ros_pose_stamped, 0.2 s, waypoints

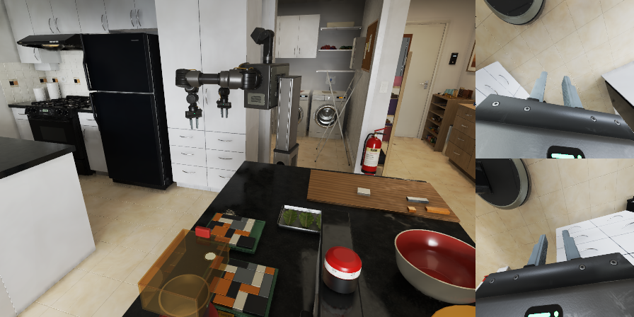R 521 -212 1013, 0 0 -100, 99 15 0, 30. L 522 206 1012, 0 0 -100, 53 85 0, 30. Base. Camera -662 1700 1496, 45 -82 -36, -88 -48 0
right_pose: {position: {x: 0.5205, y: -0.2125, z: 1.0128}, orientation: {x: 0.652, y: 0.758, z: 0.000, w: 0.002}}
right_gripper: {position: 0.0298}
left_pose: {position: {x: 0.5217, y: 0.2064, z: 1.0121}, orientation: {x: -0.275, y: -0.961, z: 0.002, w: 0.001}}
left_gripper: {position: 0.0298}
base: {forward: 0.0000, left: 0.0000, turn_left: 0.000}

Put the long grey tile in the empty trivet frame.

right_pose: {position: {x: 0.5208, y: -0.2117, z: 1.0128}, orientation: {x: 0.652, y: 0.758, z: -0.001, w: 0.001}}
left_pose: {position: {x: 0.5217, y: 0.2069, z: 1.0119}, orientation: {x: -0.275, y: -0.961, z: 0.003, w: 0.001}}
base: {forward: -0.0179, left: 0.0003, turn_left: -0.033}
